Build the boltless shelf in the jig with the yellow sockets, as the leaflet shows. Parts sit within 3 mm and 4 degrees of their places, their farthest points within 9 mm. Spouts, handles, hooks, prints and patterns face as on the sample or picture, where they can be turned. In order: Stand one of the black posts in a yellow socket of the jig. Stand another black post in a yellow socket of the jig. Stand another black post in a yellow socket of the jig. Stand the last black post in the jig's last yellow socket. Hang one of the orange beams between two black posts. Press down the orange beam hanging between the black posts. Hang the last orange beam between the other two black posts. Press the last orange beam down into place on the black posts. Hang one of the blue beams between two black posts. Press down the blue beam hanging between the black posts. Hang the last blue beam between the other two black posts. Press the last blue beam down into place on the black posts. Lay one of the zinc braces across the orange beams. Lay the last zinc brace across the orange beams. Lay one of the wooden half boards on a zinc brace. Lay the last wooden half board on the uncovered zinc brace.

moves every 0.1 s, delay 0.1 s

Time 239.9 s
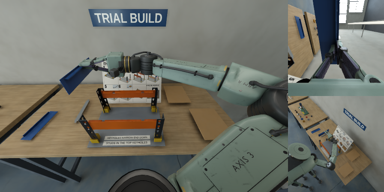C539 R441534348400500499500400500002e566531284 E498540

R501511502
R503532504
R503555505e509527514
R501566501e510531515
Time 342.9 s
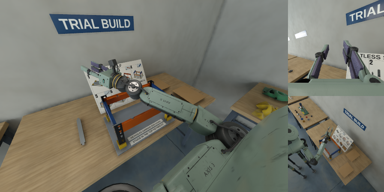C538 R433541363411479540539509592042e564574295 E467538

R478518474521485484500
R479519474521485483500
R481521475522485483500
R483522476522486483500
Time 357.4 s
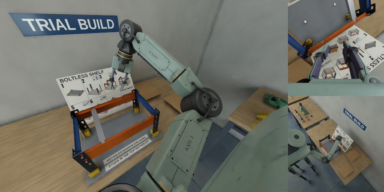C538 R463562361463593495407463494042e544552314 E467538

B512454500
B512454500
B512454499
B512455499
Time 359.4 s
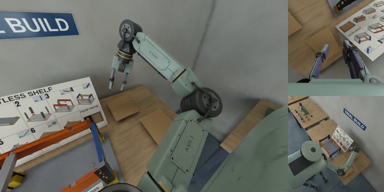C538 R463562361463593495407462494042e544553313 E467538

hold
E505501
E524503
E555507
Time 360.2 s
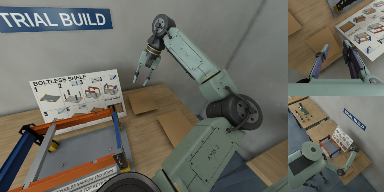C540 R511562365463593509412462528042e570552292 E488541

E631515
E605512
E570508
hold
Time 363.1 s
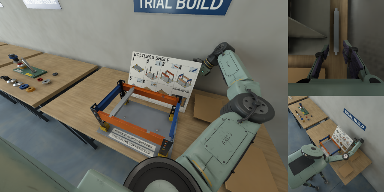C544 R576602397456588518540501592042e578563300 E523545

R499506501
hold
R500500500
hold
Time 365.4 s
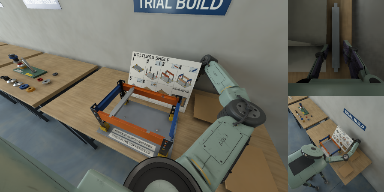C544 R567616401457588519540500592041e579569301 E523545

hold
hold
hold
hold
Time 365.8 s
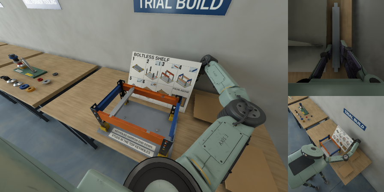C544 R567616401457588519540500592022e579569301 E523545

hold
hold
hold
R500496500
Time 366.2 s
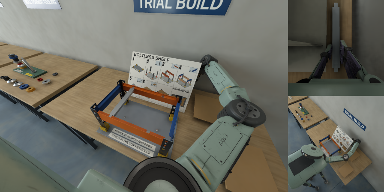C544 R567616401457588519540500592021e579569301 E523545

R500492500
R500483500
R500476500
R500466500
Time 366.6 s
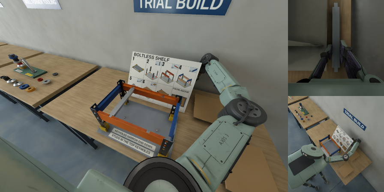C544 R567611401457588519540500591021e578566301 E523545

R500459500
R500452500501500500500
R500448499501500499500
R500446497501501498500
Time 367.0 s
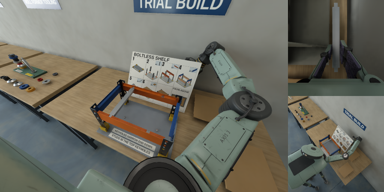C544 R567597401457588519540500592021e576559302 E523545

R500444495501502497500
R501443493501504495500
R501443492501507494500
R500443490500512495500
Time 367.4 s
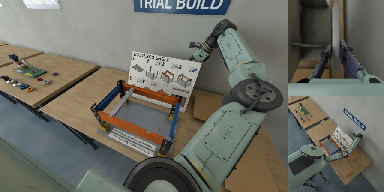C544 R568574399462590522543496590021e572547302 E523545

R500445487499516496500
R499448485498521497500
R497452483497525498500e494474485
R496459482497526499500e498483484
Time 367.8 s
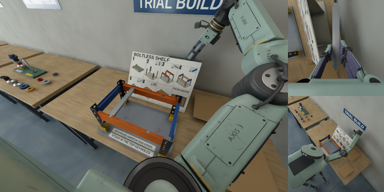C544 R567549393476593528565494575021e568531295 E523545

R495467482498525500500e502490486
R496478485499519500500e503495489
R497486489499513500500e502497491
R499494495500507500500
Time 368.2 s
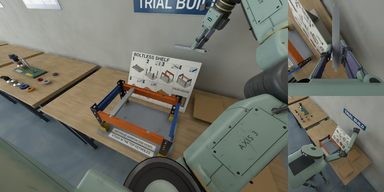C544 R566537387486594532584495553021e569528291 E523545

hold
hold
hold
hold
hold
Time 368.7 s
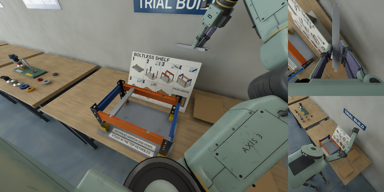C544 R565535386488594533588495548021e569527290 E523545

R499500500
hold
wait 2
B497501500
B488505500
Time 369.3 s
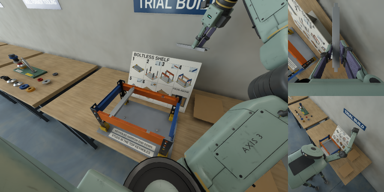C544 R565536386488594533588495548021e569527290 E523545

B476509500
B463514500
B453518500
B445521500
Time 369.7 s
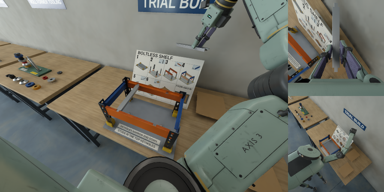C544 R565536386487594533588495548021e571527292 E523545

B440523501
B438523501
B441522500
B446520500
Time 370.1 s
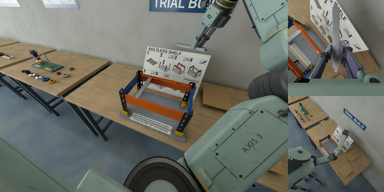C544 R565535386488594533588494548021e569527290 E523545

B453518500
B464514500
B476509500
B488504500
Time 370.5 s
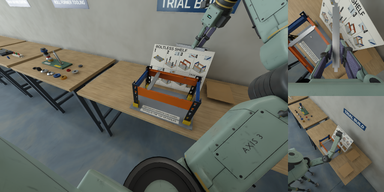C544 R565535386488594533588494548021e569527290 E523545

R501501501
hold
hold
hold
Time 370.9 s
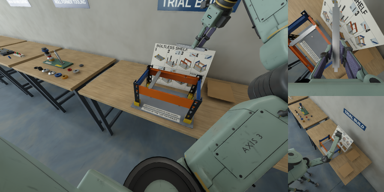C544 R565536386488594533588495548021e569527289 E523545

hold
hold
hold
hold
R497502496500504500500e505504497
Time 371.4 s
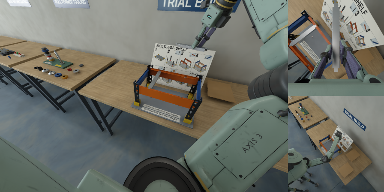C544 R565536386488594533588495548021e569527290 E523545

R494506491499509500500e510508492
R490511484499515500500e514506482
R487515478499520500500e517507476
R484520472501525500500e520510471
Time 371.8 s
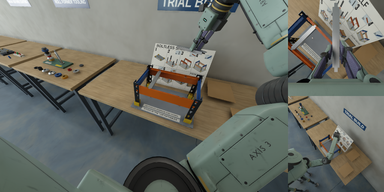C544 R562539381493594534594495534021e572529286 E523545

R482523468502528501500e520510467
R483526464503528501500e519514469
R484528462504527502500e517514468
R486530461505526502500e514511464
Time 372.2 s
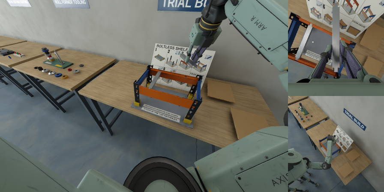C544 R554550366509592538599495491021e582535270 E523545

R487531462506524503500
R489531467504519503500
R492530473502515503500
R495526484499509502500
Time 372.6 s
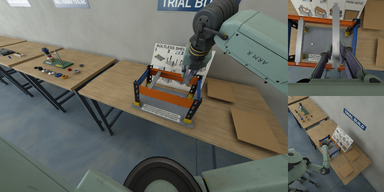C544 R550562353517590541594499465021e585537258 E523545

R497523491498505502500
R498517496497502502500
R500511498
R500505499
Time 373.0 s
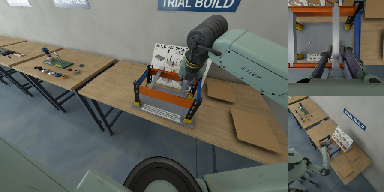C544 R548571350517591537591500458021e586540255 E523545

hold
hold
R500499500
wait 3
R501499500
hold
hold
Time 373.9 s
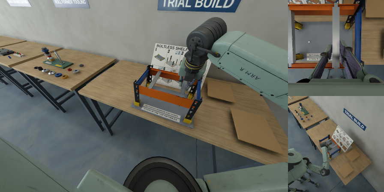C544 R549571350517591537591500458021e586540255 E523545

hold
R499503500499499500500
R498507500
R500507502
R501506505
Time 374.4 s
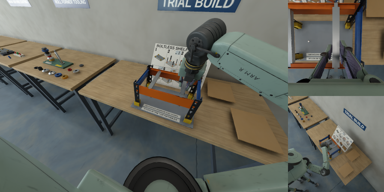C544 R548573350516592536591500459021e587541255 E523545

R502505505501500499500
R500507502503500499500
R500508501504500498500
R501509500504500498500
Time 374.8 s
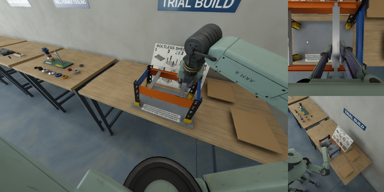C544 R549575351517591538591499459021e587541255 E523545

R502507499503500499500
R504504498502500500500
R505503497
R504503497
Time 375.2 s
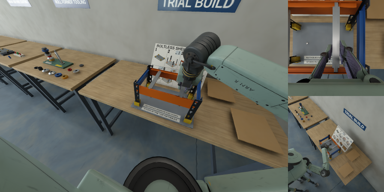C544 R549577350519589542591500459021e588544252 E523545

hold
hold
hold
R501500499500500500514
R500500500
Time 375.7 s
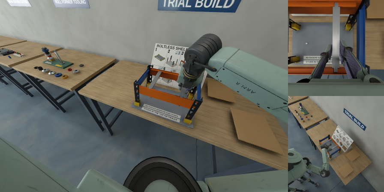C544 R549577350519589542591500459021e588544251 E523545

R499499500
hold
hold
hold
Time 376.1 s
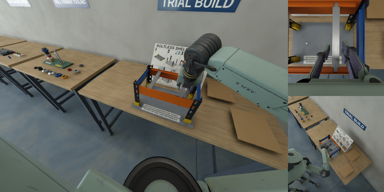C544 R549577350519589542591500459036e588544252 E523545

hold
hold
R500495500500500500484
R500489500
R500480501
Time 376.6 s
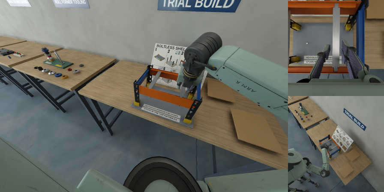C544 R549575350519589542591500459028e588543252 E523545

R501473502
R504468507502502501500
R506467512505506502500e496492508
R510472520508511504500e501504516
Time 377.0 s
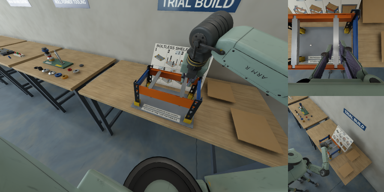C544 R550564352519588544590502457020e586539253 E523545

R514477527511516506500e502507518
R517483530514521509500e501505513
R517487528516523510500e500501506
R518490526517525512500
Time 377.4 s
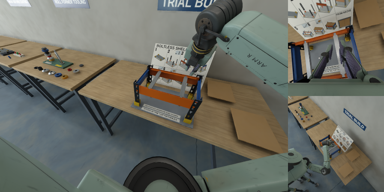C544 R557555364523581554574522436020e586540259 E523545

R518492524517524513500
R519495521516523514500
R521496519517523515500
R522499516518522516500
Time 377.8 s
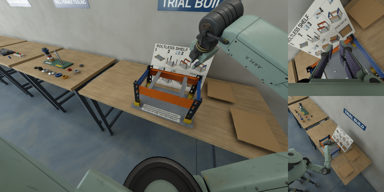C544 R564553372527574562546547425019e587542260 E523545

R524501512518522516500
R525504508518520517500
R526507505518519517500
R529511500518517516500
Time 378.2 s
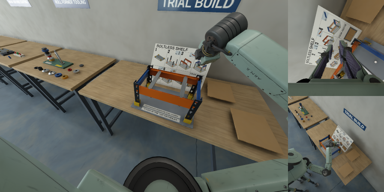C544 R574554376531563571510572432019e590549258 E523545

R534515496518515515500
R538519491518511510500
R542523487516508506500
R543527482514504501500
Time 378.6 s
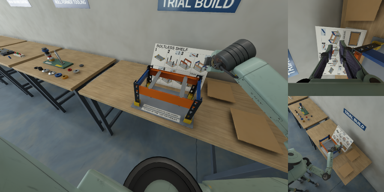C544 R590562373536548580483588455019e594569246 E523545

R543529478512502498500
R542531475510501496500
R541531475509500496500e486549460
R540532475509500496500e482545462
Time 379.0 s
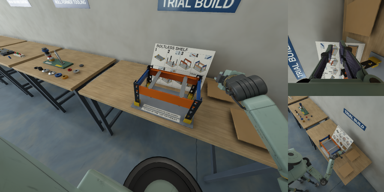C544 R606572365538535585485594468019e592587233 E523545

R539534474508500496500e479544465
R532536478507500497500e478541472
R525541482505500498500e478537478
R516546489503500498500e479535486
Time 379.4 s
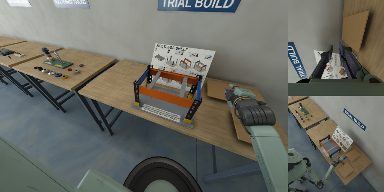C544 R621589354540523589490597479019e581609217 E523545

R509548496502501499500e482532493
R504546501
R502539504500500500500
R502528505
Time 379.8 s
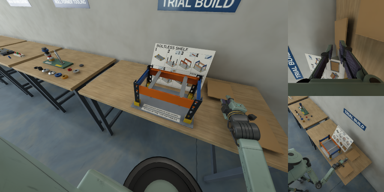C544 R624605353540520589491598482019e576618215 E523545

R502518504
R501508502
hold
R500500500
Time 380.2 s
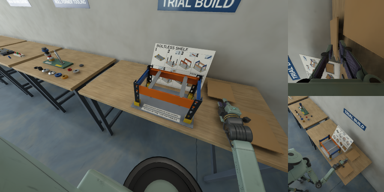C544 R624612355540520589492598481019e573623217 E523545

hold
R500500501
R502501505e504496504
R505503511
R507504516499500500500
R508506520
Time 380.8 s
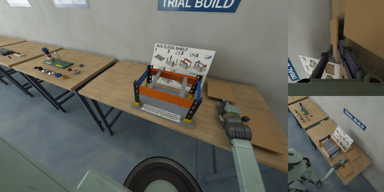C544 R625613357540521589492598481020e574622219 E523545

R508505519
R507505516
R505503511e505497510
R503502507e503497505
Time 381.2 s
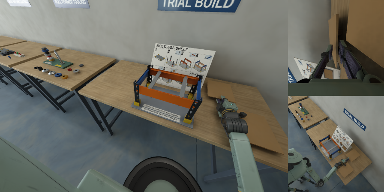C544 R629615364540522589491598480019e577623226 E523545

Re501499502
R501501501
hold
R500500500
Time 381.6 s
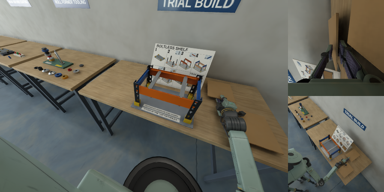C544 R630615366540521589491598480019e578622228 E523545

R500500500500500500480
R500500500
hold
hold
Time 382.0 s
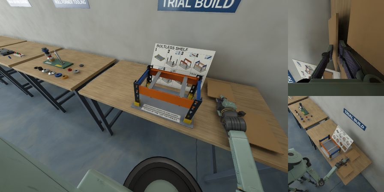C544 R630615366540521589491598480010e578622228 E523545

hold
hold
hold
hold
